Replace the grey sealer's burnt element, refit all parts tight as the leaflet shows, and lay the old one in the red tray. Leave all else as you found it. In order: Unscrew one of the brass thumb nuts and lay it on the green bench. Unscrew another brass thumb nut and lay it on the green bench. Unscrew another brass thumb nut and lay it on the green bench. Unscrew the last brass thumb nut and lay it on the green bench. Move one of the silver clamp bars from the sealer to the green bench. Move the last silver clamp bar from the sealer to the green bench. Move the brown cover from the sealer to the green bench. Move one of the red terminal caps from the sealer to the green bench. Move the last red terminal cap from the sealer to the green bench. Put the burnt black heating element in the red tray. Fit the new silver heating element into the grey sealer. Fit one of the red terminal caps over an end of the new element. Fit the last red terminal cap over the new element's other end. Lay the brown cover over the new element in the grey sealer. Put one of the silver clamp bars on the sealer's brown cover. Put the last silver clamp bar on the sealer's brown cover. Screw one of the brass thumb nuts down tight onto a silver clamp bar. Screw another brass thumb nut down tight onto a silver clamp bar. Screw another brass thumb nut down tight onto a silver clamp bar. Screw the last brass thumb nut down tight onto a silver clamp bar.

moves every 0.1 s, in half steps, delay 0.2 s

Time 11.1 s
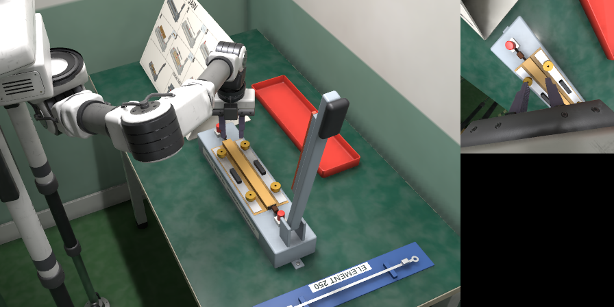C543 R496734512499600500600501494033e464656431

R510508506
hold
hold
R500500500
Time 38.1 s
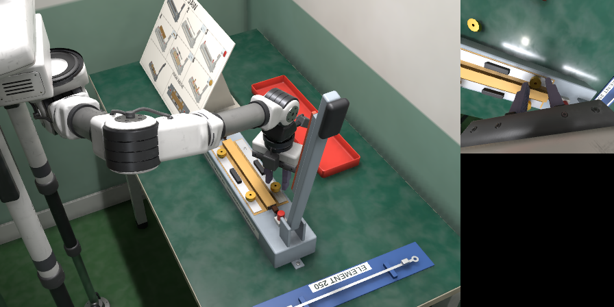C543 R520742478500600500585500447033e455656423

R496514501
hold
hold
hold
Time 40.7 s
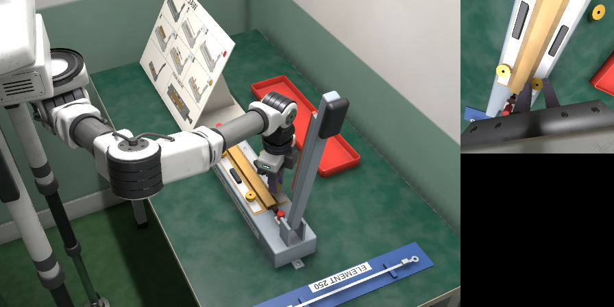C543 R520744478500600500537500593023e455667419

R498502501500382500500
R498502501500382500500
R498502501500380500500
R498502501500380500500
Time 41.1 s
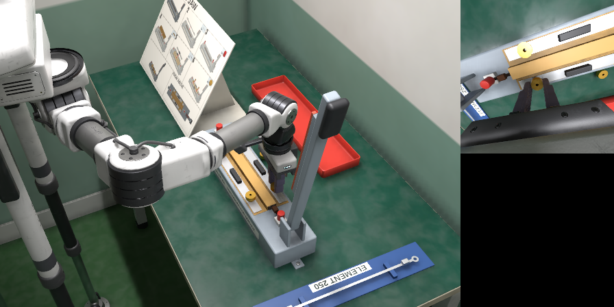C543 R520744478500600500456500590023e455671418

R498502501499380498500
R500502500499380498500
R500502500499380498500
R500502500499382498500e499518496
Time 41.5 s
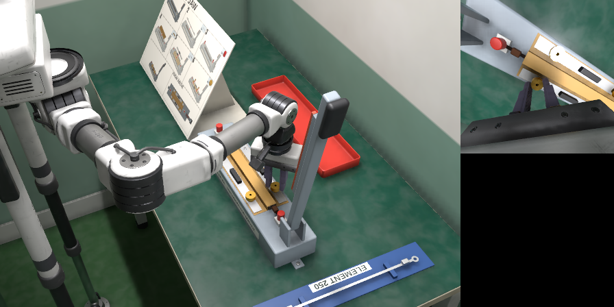C543 R520744478500600500404500528023e455674417

R500502500501382498500
R500502500502380499500
R500502500502380499500
R502502499502380499500
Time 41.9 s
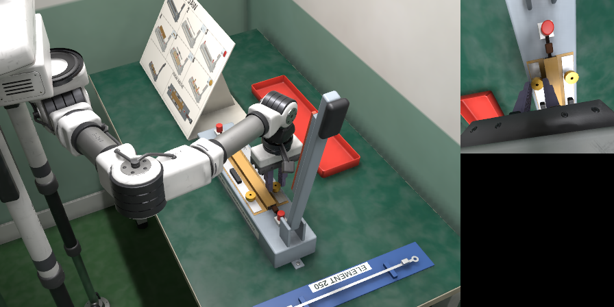C543 R520744478499600500415499448023e455677417

R502502499502380499500
R502502501502380499500
R502502501502382499500
R502502501502388499510
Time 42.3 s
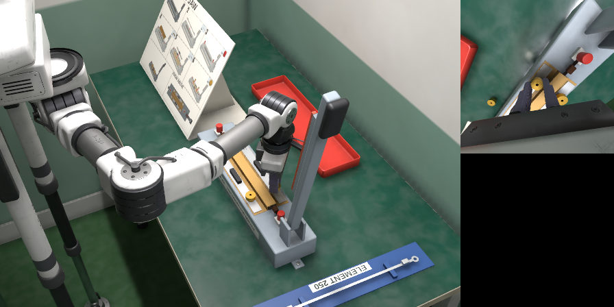C543 R520744478499600499482499402023e455678417

R502502501502420499506
R502502501502458499500
hold
hold
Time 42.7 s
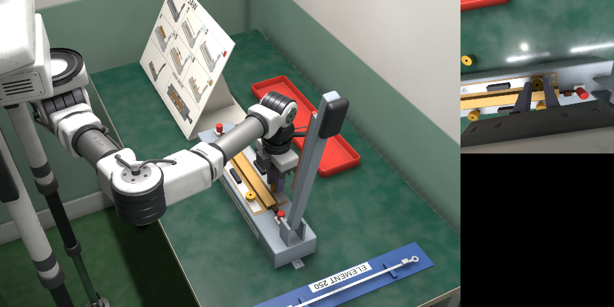C543 R520744478500600499553500415030e455680417

hold
R500500500500500500500
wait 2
R498500501500546500500
R498500501500592500500
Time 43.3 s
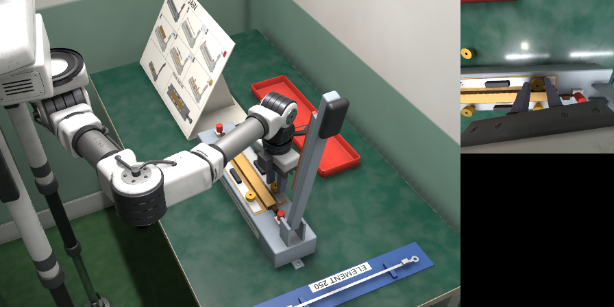C543 R520744478500600500558500419029e455680416

R500500500500616500500
R500500500500618500500e500498500
R500500500500618500500
R500500500500618500500
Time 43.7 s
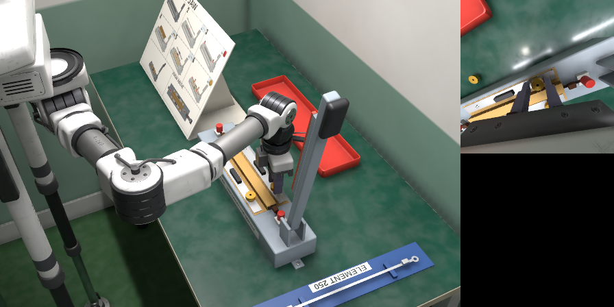C543 R520744478500600500511500401029e455679417

R500500500500618500500
R500500500500618500500
R499500498502618499500
R500500500502620499500
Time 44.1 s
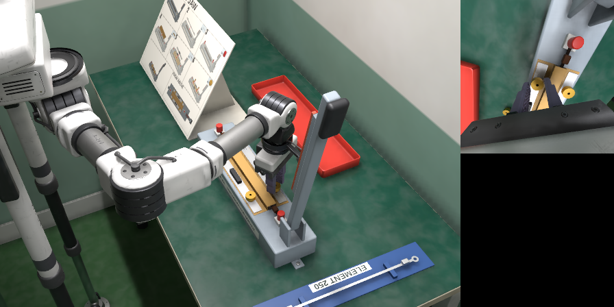C543 R520744478500600500434500424029e455678417

R500500500501620502500
R500498500501618502500
R500498500500618500500
R500500500500618500500
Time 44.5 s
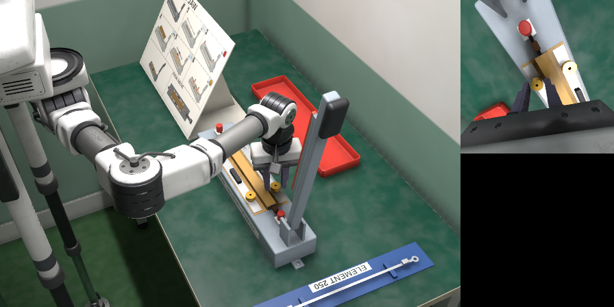C543 R520744478500600500400500498029e455675417

R500500500500618500500
R500500500500618500500
R500500500500618500500
R500500500500618500500
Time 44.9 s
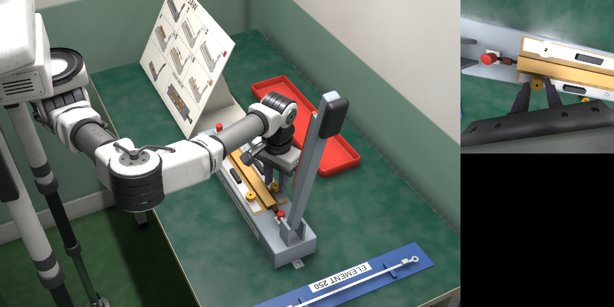C543 R520744478500600500431500572029e455672418

R499500498500618500500e499488502
R500500500500618500500
R500500500500618500500
R500500500500618500500
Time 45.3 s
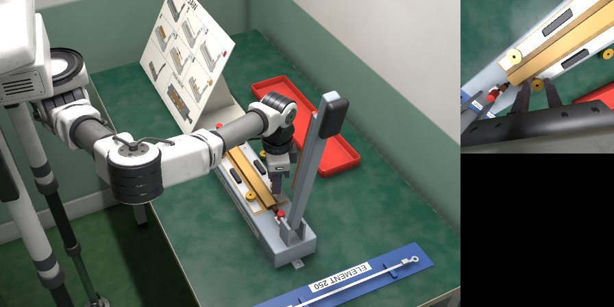C543 R520744478500600500506500600029e455669418

R500500500500618500500
R500500500501618502500
R500498500500618500500
R500500500500618500500
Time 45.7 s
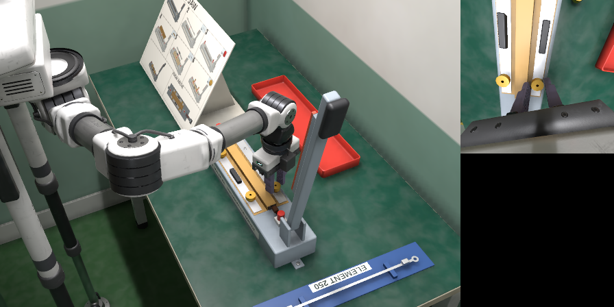C543 R519744478500600500578500563029e455665420

R500500500500618500500e500480506
R500500500502612499489
R500500500500580500500
R500500500500542500500
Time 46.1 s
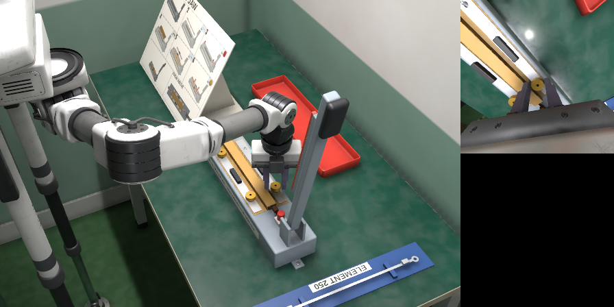C543 R520744478500600500599500485029e455660421

hold
hold
hold
hold
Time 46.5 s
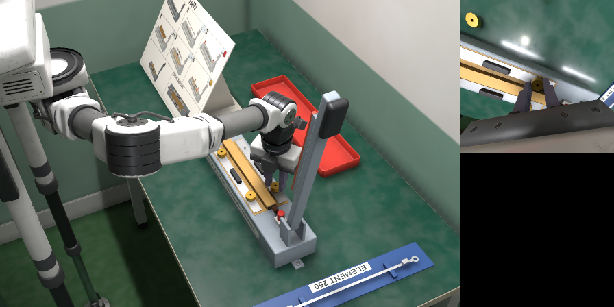C543 R520744478500600500586500450023e455658422

hold
R498500501500454500500
R498500501500408500500
R498500501500382500500
R500500500500380500500
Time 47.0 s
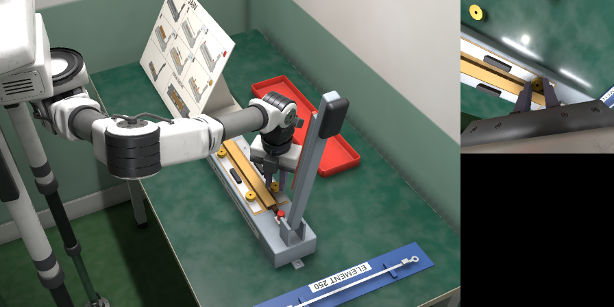C543 R520744478500600500595500468023e455658422

R500500500500380500500
R500500500500380500500e499528490
R500500500500382500500
R500500500500382500500
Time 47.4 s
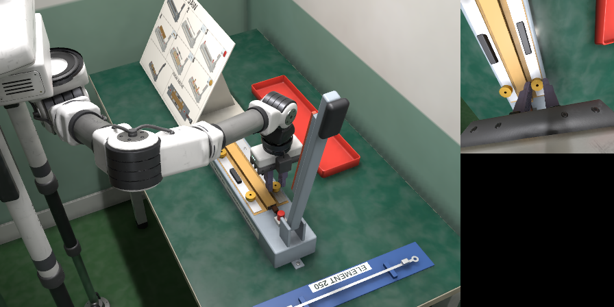C543 R520744478500600500587500549023e455663420

R500500500500380500500
R500500500499380498500
R500500500499380498500
R500500500500380500500
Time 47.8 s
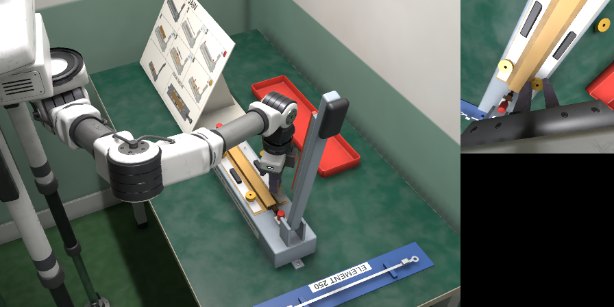C543 R520744478500600500523500597023e455668419

R500500500500380500500
R500500500500382500500
R500500500500382500500
R500500500500380500500e498522494
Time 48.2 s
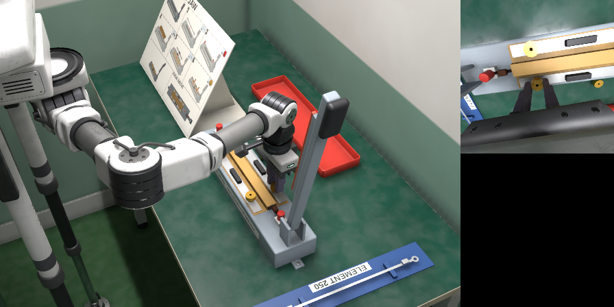C543 R520744478500600500443500582023e455671418

R500500500500380500500
R500500500500380500500
R500500500500380500500
R500500500500380500500
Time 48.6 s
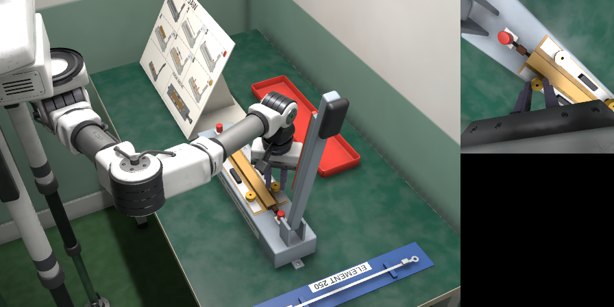C543 R520744478500600500401500513023e455675417

R500500500500382500500
R500500500502382499500
R500500500502380499500
R500500500499380498500
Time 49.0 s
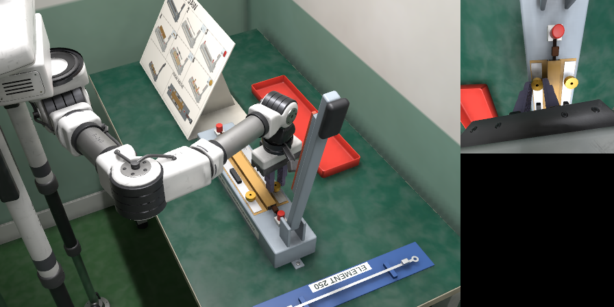C543 R520744478500600500424499435023e455677417

R500500500499380498500
R500500500502380499500
R500500500502380499500
R500500500502388499510
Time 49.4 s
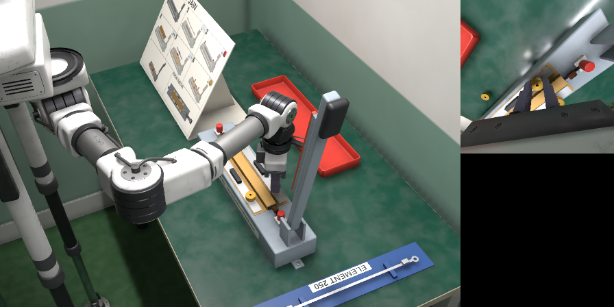C543 R520744478500600500498500400023e455679417

R500500500502422499506
R500500500500460500500
R500500500500486500500
hold
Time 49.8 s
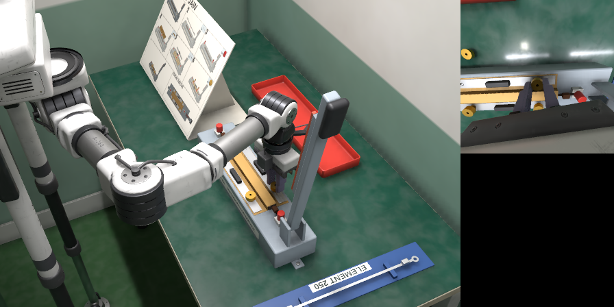C543 R520744478500600500559500419028e455680416

hold
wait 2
R500500500500546500500
R500500500500592500500e500502500
R500500500500618500500
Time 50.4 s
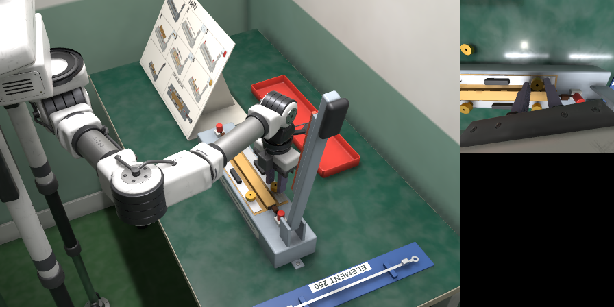C543 R520744478500600500562500421029e455680416

R500500500500618500500
R498500501500620500500
R498500501500620500500
R500500500500620500500
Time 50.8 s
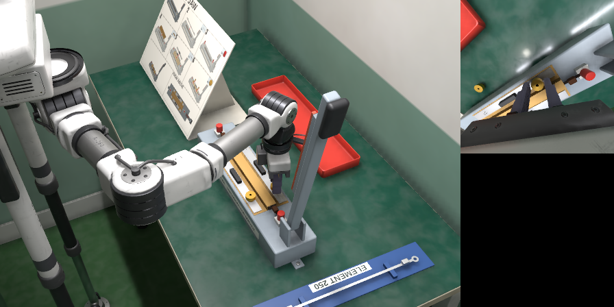C543 R520744478500600500495500400029e455679417

R502500499500618500500
R500500500500618500500
R500500500502620499500
R500500500502620499500
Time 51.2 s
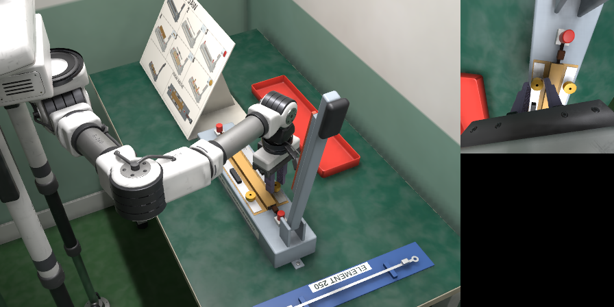C543 R520744478500600500423500437029e455677417

R500500500500620500500
R500500500500620500500
R500500500500618500500e501492502
R500500500500618500500
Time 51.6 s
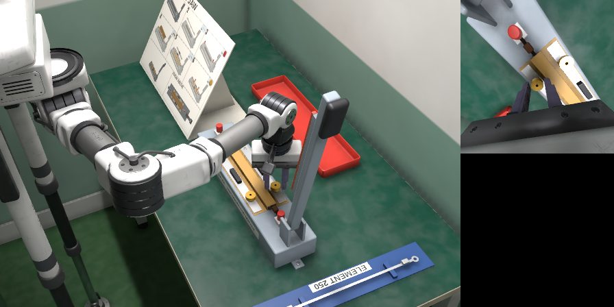C543 R520744478500600500401500515029e455674417

R500500500501620502500
R500500500500620500500
R500500500500620500500
R500500500500618500500
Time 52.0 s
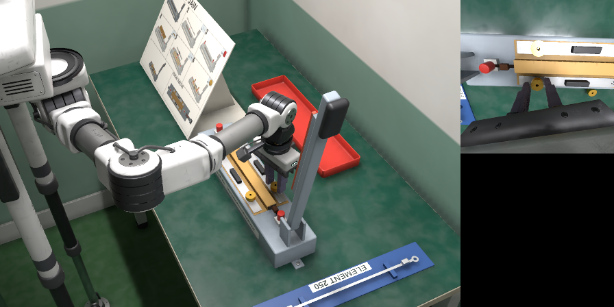C543 R520744478500600500445500584029e455672418

R500498500500618500500
R500500500500620500500
R500500500500620500500
R500500500500620500500
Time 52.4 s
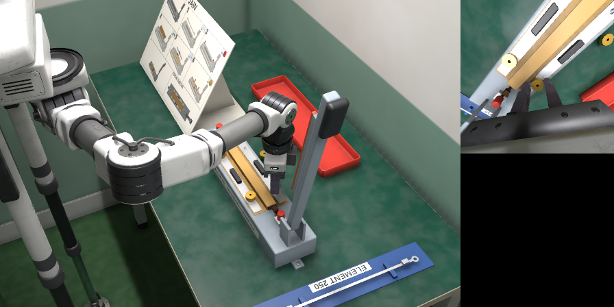C543 R520744478500600500525500597029e455668419

R500500500500620500500e499484504
R500498500500618500500
R500500500502618499500
R500500500502620499500
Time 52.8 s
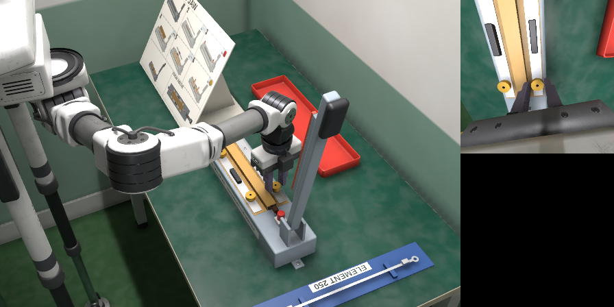C543 R520744478500600500589500546029e455664420

R499500498501614502489
R500498500501578502500
R500500500500540500500
R500500500500514500500
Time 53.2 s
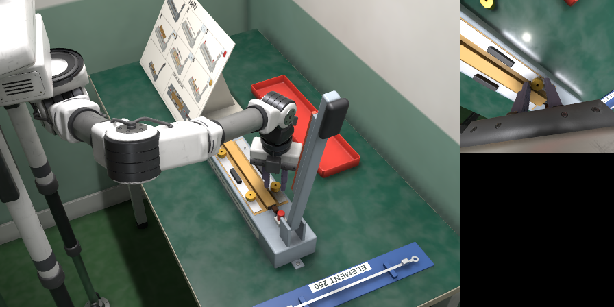C543 R520744478500600500594500466029e455659422

R500500500
hold
hold
hold
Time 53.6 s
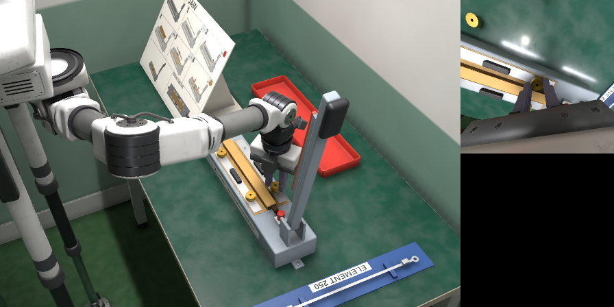C543 R520744478500600500586500450024e455658422

hold
R500500500500456500500
R500500500500412500500
R500500500500390500500
R500500500500388500500
R498500501500388500500
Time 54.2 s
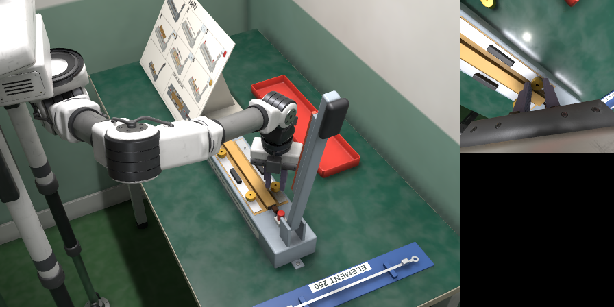C543 R520744478500600500599500486024e455660421

R498500501500388500500e499528490
R498500501500388500500
R498500501500388500500
R498500501500388500500
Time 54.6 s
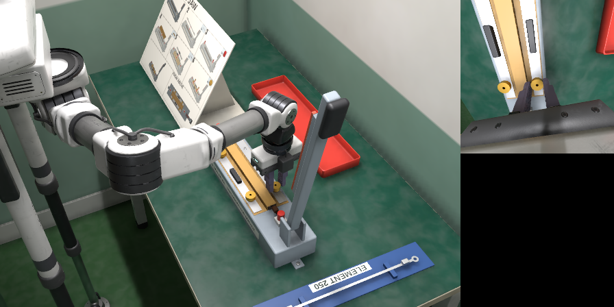C543 R520744478500600500580500560024e455665420

R498500501500388500500
R498500501500386500500
R498500501500386500500
R498500501500388500500
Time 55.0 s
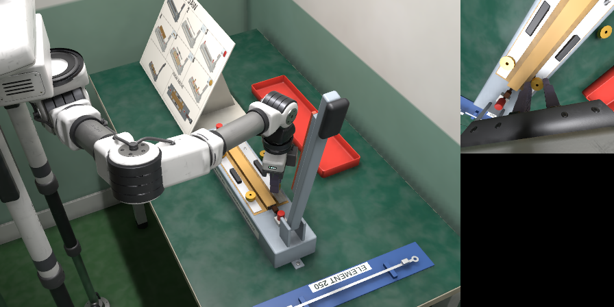C543 R520744478500600500514500599024e455669419

R498500501500388500500
R498500501500388500500
R498500501500388500500
R498500501500388500500
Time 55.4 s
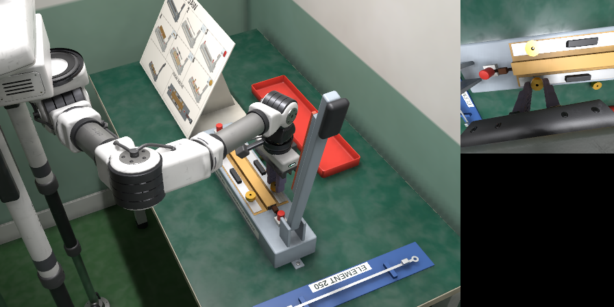C543 R520744478500600500440500580024e455672418

R498500501502388499500
R500500500502388499500
R500500500500386500500
R500500500499386498500
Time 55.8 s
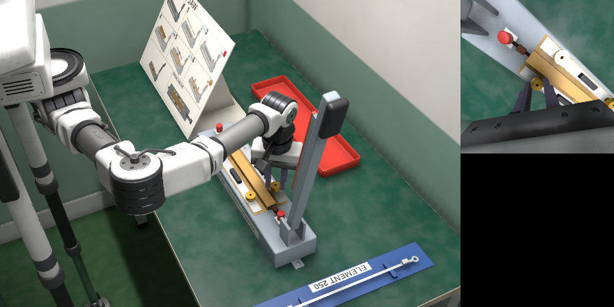C543 R520744478500600500401500514024e455674417

R500500500499388498500
R500500500500388500500
R500500500502388499500e496518495
R500500500502388499500
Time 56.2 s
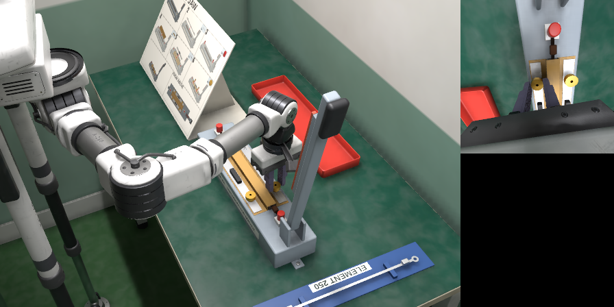C543 R520744478500600500421499439024e455676417

R500500500500388500500
R500498500499388498500
R500498500499388498500
R500498500500388500500
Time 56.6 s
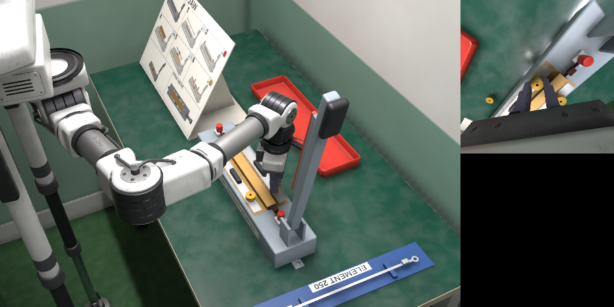C543 R520744478500600500487500401024e455679416

R500498500500394500500
R500498500500430500500
hold
hold
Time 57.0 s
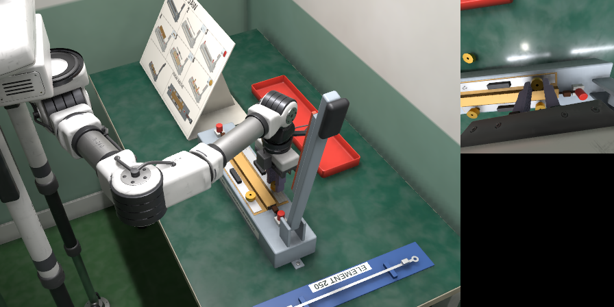C543 R520743478500600500558500418024e455680416

R500500500500500500500
hold
R500498500
R500490500500504500500
R502480501500514500500
R507470502500546500500
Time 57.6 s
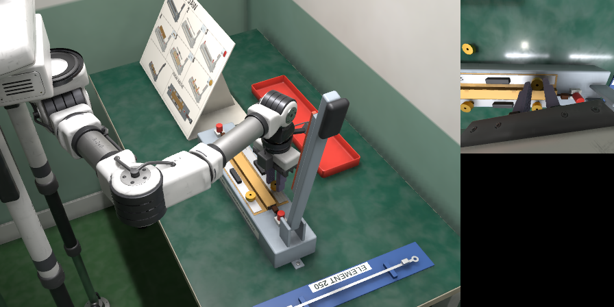C543 R520743478500600500562500422024e455680416

R512468505500578500500
R524476510500598500500
R535488515500604500500
R542498517500606500500
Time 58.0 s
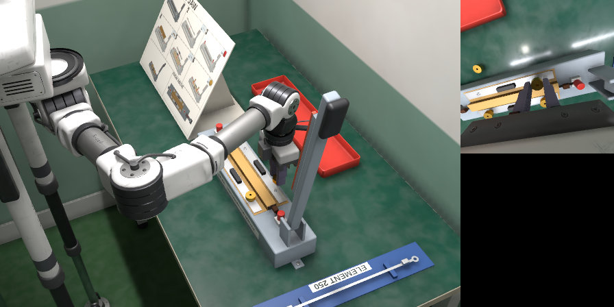C543 R521738479500600500528500404024e456677417

R540504516500606500500
R535512513500606500500
R528522511500606500500
R521532507500608500500
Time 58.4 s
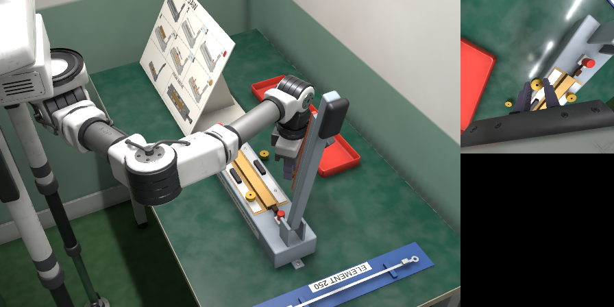C543 R529737482500600500456500410024e462674422

R514538506499606498500e510518506
R507544502500606500500e507520502
R501550502500606500500
R500552500500608500500
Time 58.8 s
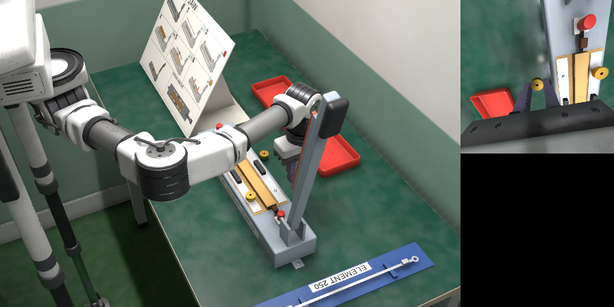C543 R533744483500600500407500464024e465675425

R500552500499606498500
R500546500500598500500
R498540501500584500500
R499530498500554500500
